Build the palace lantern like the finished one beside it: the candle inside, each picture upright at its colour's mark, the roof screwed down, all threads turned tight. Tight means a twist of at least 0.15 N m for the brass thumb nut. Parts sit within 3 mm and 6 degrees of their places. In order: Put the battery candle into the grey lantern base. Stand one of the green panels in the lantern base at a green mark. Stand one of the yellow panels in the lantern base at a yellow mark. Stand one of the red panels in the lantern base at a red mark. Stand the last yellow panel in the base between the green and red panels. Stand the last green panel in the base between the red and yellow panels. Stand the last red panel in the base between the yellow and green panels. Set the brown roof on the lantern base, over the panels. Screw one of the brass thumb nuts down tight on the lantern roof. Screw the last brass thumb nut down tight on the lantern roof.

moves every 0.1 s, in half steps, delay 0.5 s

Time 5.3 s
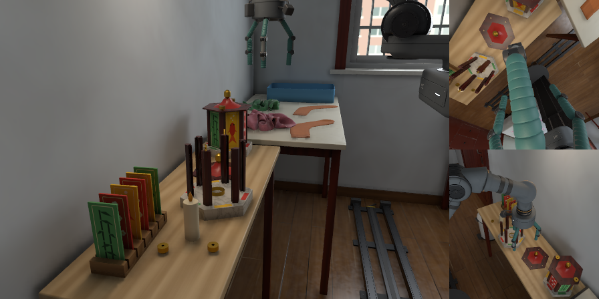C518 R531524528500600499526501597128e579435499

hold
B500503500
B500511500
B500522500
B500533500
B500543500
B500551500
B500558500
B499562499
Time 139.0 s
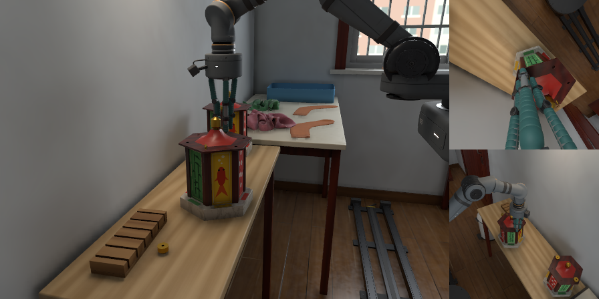C518 R497562490500600499584499446023e550470470

hold
R500500500500500500500
hold
R500500500500508500500
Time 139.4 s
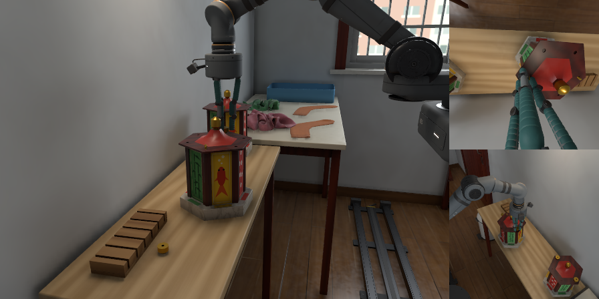C518 R497562490500600499566500425023e549470469

R500500500500518500500
R500500500500516500500
hold
R500500500500504500500
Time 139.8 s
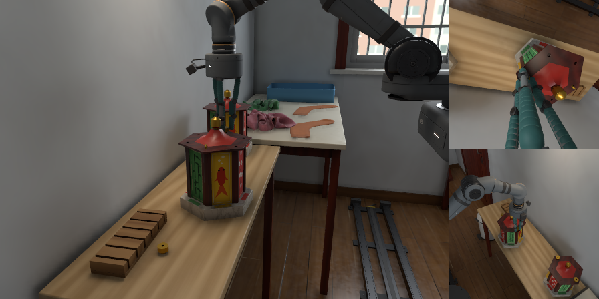C518 R497562490500600499567500426023e550470469

hold
R500500500500502500513
hold
hold
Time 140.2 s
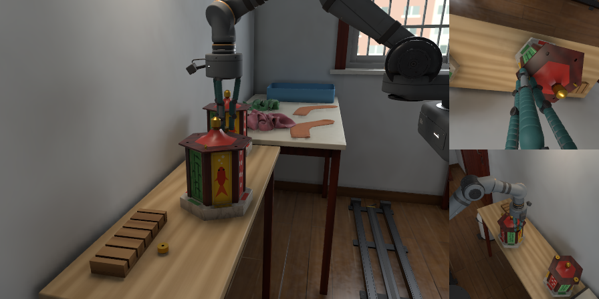C518 R497562490500600499561500421023e549470469

hold
hold
hold
R500478500
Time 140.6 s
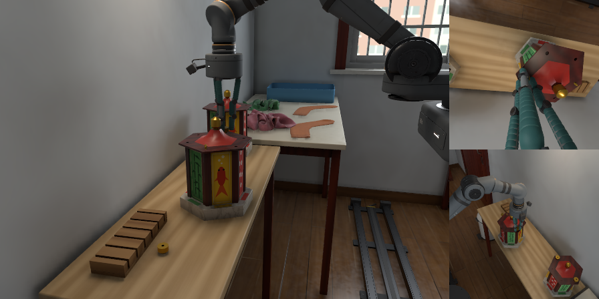C518 R497562490500600499561500420025e549470469

R500454500
R500432500
R500420500
R500420500
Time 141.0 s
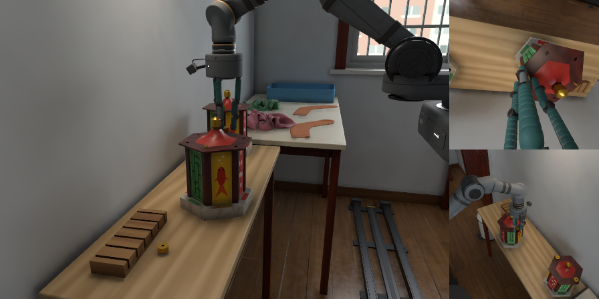C518 R497562490500600499560500420036e549470469

R502432500
R500452500
R500474500
R500492500
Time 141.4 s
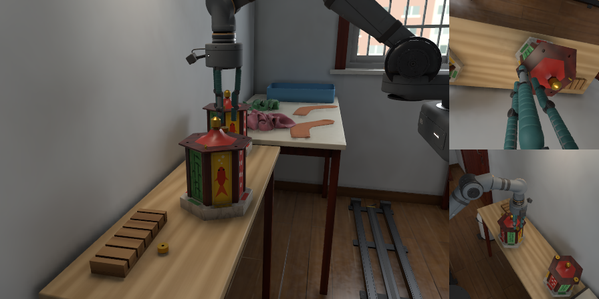C518 R497551490499600499560500420036e552467469

R500498500
hold
hold
B500503500
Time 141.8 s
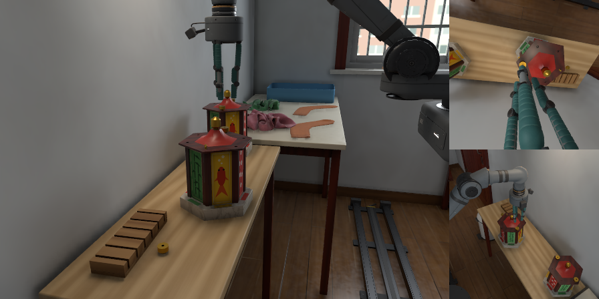C518 R497538490499600499561500420036e553465469

B500511500
B499522500
B499533500
B500544500
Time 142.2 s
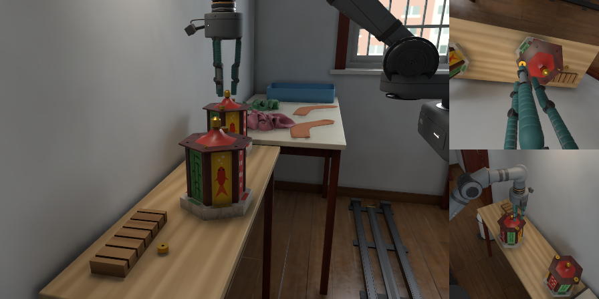C518 R497537490500600499560500420036e553466470

B500552500
B500559500
B500562500
B499565500
